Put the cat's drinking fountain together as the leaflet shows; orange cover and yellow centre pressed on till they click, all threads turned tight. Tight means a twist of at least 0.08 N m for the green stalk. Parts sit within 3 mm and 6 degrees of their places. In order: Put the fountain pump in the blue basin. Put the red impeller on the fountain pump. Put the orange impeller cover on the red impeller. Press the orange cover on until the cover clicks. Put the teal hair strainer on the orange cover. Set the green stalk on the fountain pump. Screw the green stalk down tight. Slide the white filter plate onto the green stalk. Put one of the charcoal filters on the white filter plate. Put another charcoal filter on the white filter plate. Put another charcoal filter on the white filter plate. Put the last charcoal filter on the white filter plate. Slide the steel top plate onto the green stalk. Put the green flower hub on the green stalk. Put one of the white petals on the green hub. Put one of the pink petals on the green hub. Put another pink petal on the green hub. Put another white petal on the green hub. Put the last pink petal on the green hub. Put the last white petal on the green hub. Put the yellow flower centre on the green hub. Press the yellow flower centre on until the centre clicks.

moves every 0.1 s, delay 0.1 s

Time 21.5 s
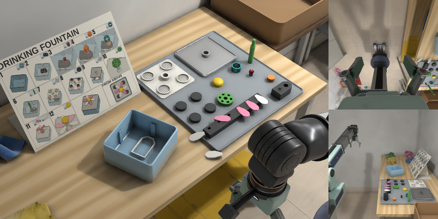C547 R548700363500600500435500576096e568651376

hold
B495500500
B483500500
B467500500
B453500500
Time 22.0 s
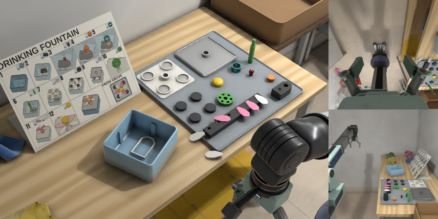C547 R552700367500600500435500576096e572651380

B446500501
B446500501
B453500500
B467500500
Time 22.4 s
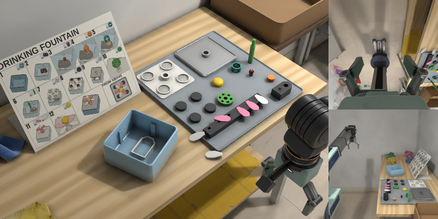C547 R568700380500600500435500576096e586651391

B484500500
hold
hold
hold
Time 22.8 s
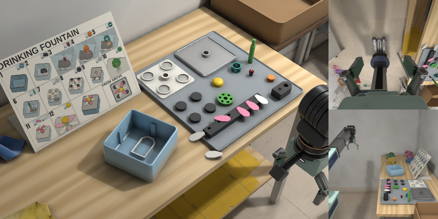C547 R573700384500600500435500576096e593651397

hold
hold
R501490505
R504482514500500500496
R508485532
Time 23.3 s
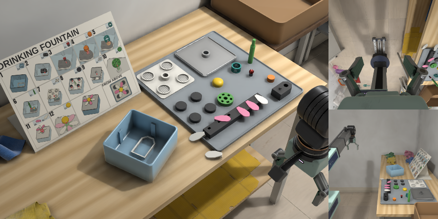C547 R572700384500600500435500576096e592651397

R513495550500500500493
R517506564
R519512571
R519514573
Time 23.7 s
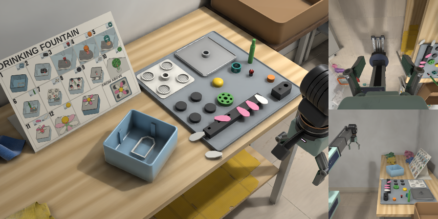C547 R575697396500600500435500576089e596649408

R519515573500500500495
R519515573
R519515574500500500497
R519515574
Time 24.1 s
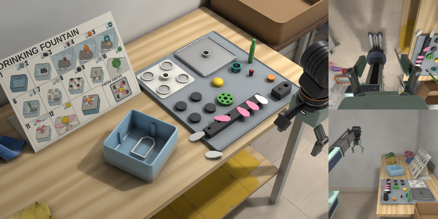C547 R581701419500600499435501576084e602653428

R519515574501500500497
R519515573
R519514573501500500497
R519514573
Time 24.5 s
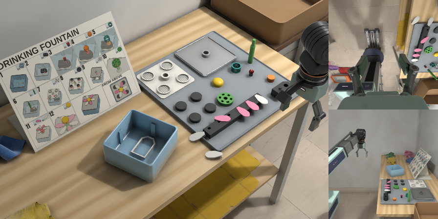C547 R587706444500600499435500576075e610659453

R519514574
R519515573501501500497
R519515573501501500494
R519515573
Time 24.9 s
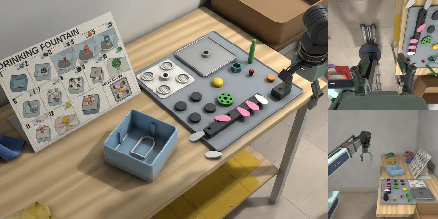C547 R593711467500600499435500576069e617664472

R519515574
R519515574
R520515574501500500495
R520515573
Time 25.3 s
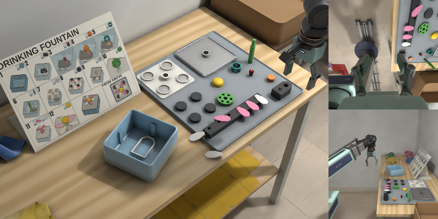C547 R599715489500600499435500576065e622668490

R520515573501500500497
R519515573
R519515573501500500497
R518516572
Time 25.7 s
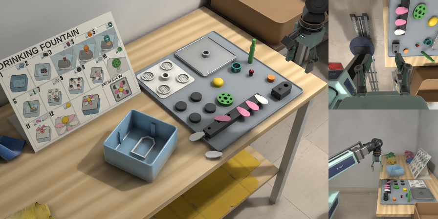C547 R604719509500600500435500576060e627671503

R517517567
R513519551
R508519532
R504515516
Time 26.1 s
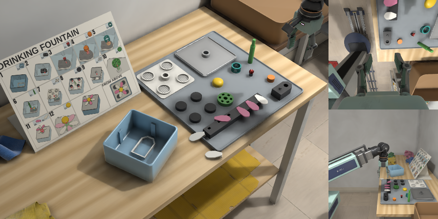C547 R609725531500600500435500576057e631676522

hold
hold
hold
hold
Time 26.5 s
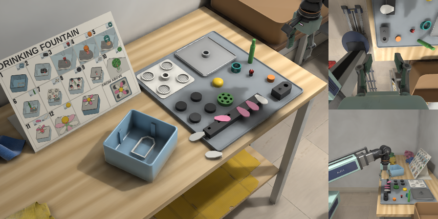C547 R610728534500600500435500576057e632678523

R495494498
R491491496
R487505495
R486526495
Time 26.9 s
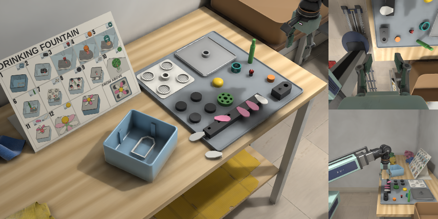C547 R608726533500600500435500576057e631677523

R489546496
R493555497
R497559498
R499558499
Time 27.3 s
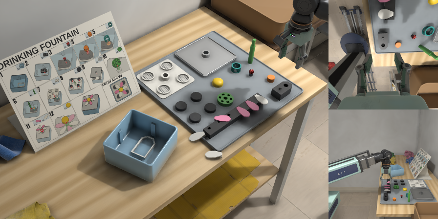C547 R605739532500600500435500576057e627685522

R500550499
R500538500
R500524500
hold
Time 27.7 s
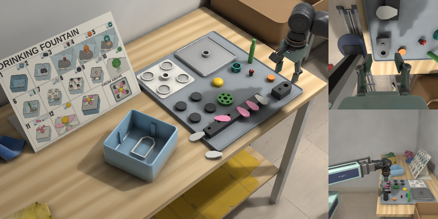C547 R605754532500600500435500576057e628698521

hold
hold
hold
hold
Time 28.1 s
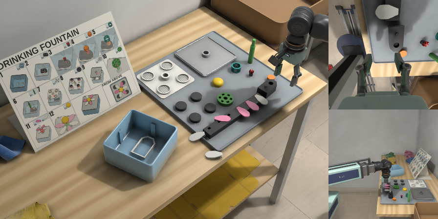C547 R605756532500600500435500576057e628701521

R495491501499499500500
R488486502499497500500
R474494505500494500500
R463509507500492500500
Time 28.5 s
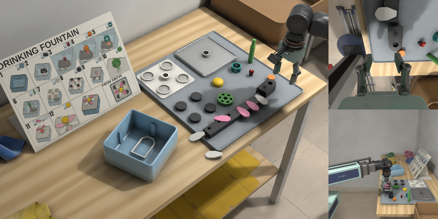C547 R603754532500600500434500575057e627699522

R465520507
R475523505500496500500
R488516502500498500500
R495509501
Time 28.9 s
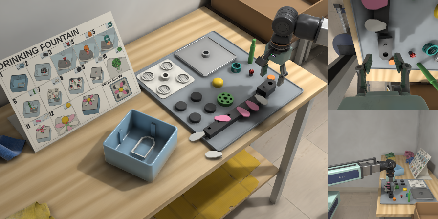C547 R593759534500600500430500571057e617702524

hold
hold
hold
hold
R499510500
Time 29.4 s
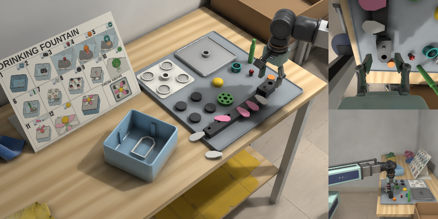C547 R593760534500600500429500570057e616704524

R497519500
R497525500
R498523500
R499516500
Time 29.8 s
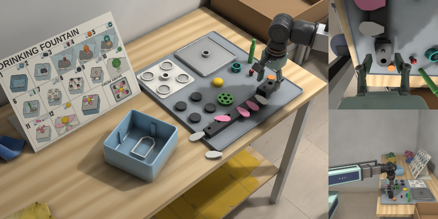C547 R592766534500600500429500570057e615707524

hold
hold
R500501500500500500460
R500500500500500500460
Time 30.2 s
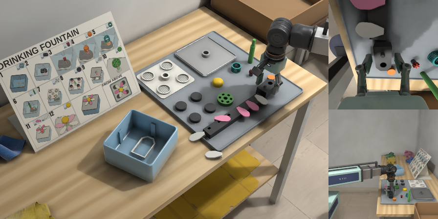C547 R592769534500600500429500570057e615711524

R501500500500500500460
R500500500500500500460
R500501500500500500490
R500500500500500500490
R500500500500500500490
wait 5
R499487499
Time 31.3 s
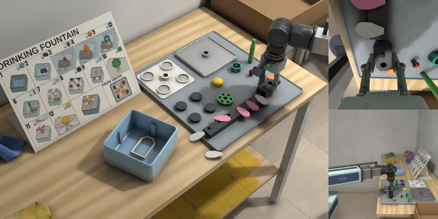C547 R592769534500600500429500570039e615711524

R496474497
R485460491500499500500
R472454483500498500500
R457459475500497500500
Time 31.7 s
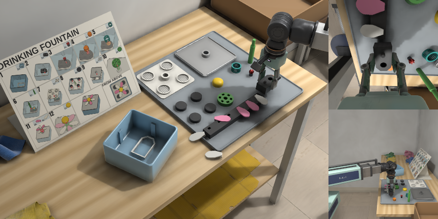C547 R589759532500600500428500570039e612703523

R447467468500496500500
R441477464499495500500
R438485462499495500500
R436490461499495500500
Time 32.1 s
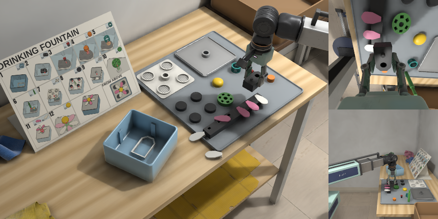C547 R574751523500600500426500567039e600697517

R436493461500495500500
R435494461500495500500
R435494461500495501500
R435494461500495501500
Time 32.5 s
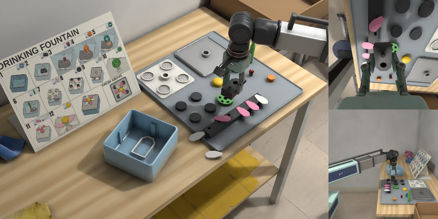C547 R555749511501600500422500563039e581694508

R436494460500495501500
R436495460500495500500
R436495460499495500500
R435495461499495500500
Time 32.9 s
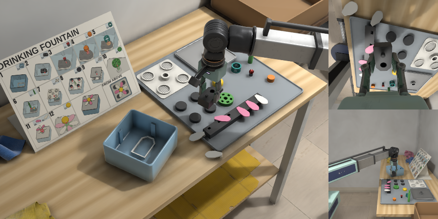C547 R535747499500600500419500559039e562692498

R435495461499495500500
R435494461500494501500
R436494461500494501500
R436494461500495501500
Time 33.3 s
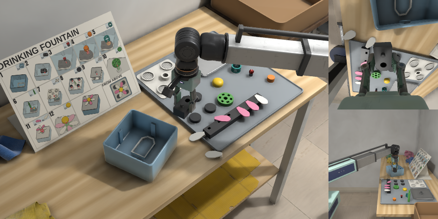C547 R515745487500600500416500554039e542691488

R436495461500495500500
R437496462500495500500
R441499464500495500500
R456505473
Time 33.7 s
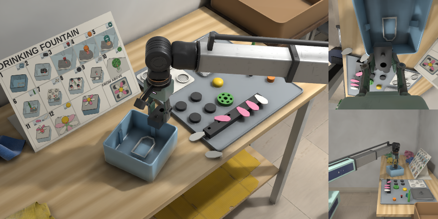C547 R496744476500600500413500549039e523689477

R471510482
R486510491
hold
hold
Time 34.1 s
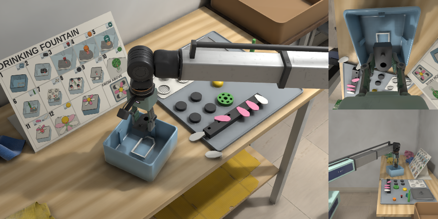C547 R487746470500600500412500548039e511691471

R500501500
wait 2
R500509500
R501518500
R501529500
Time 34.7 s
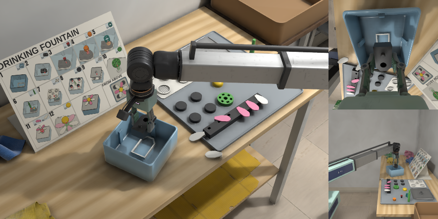C547 R486747470500600500412500547039e511692471

R501536500
R500539500
R500540500
R500534500
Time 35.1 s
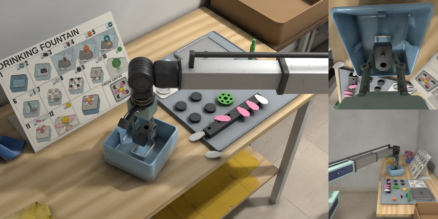C547 R487757470500600500412500547039e511701471

R500527500
R500519500
R500515500
R500509500
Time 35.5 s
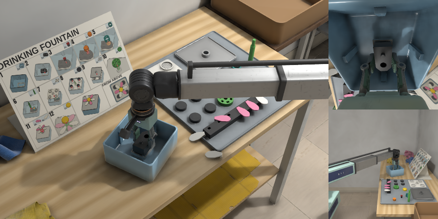C547 R487767470500600500412500547039e511709471

hold
hold
R500502500500500500510
hold
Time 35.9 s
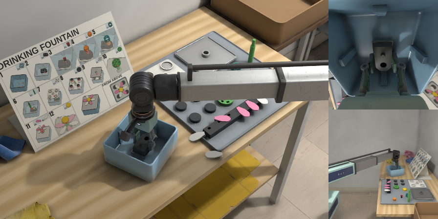C547 R487769470500600500412500547039e511711471

hold
hold
hold
hold
R500487500
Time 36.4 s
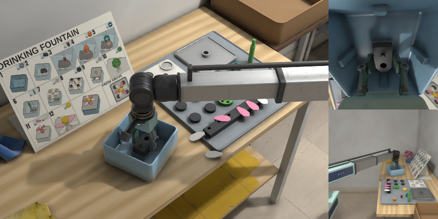C547 R487769470500600500412500547049e512712471

R501472500
R504454503
R510444509500501500497
R522447520500505500500
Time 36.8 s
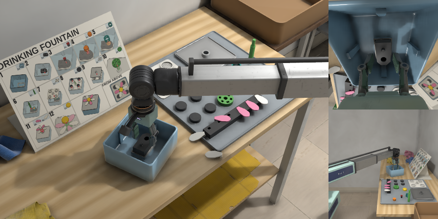C547 R487761470500600500412500547049e512706471

R535457532500511500500
R546473541500514500500
R552485547500515500500
R554496548500515500500
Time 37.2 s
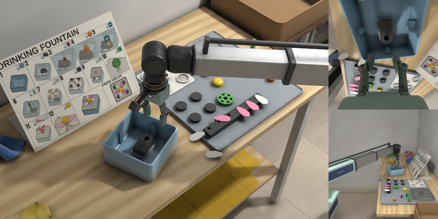C547 R497748479500600500417500556046e520693478

R555502550500515500497
R555506549500515500500
R556507550500515499495
R556508550500515499500
